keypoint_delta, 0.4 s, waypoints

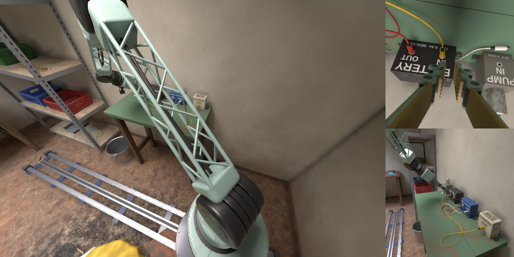R -421 521 987, 27 67 69, -94 1 35, 18. Base. Camera 628, 0 70 71, 100 0 0

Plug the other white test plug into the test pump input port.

R448537531498487513498486512 B500500500
